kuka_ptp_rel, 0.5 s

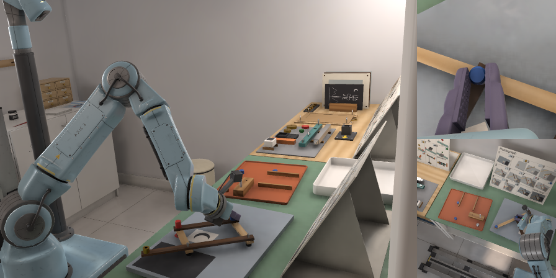R joints -60 42 -49 124 88 78 21, 482 303 54, 23 74 -64, 95 -30 -1, 17. Torso joints 416. Base. Camera 883 -579 559, -44 85 -28, 89 44 -7

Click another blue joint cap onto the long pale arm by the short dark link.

PTP_REL {A1 -0.04, A2 -0.15, A3 -0.04, A4 -0.05, A5 -0.11, A6 -0.14, A7 0.22}
GRIP(9.9)
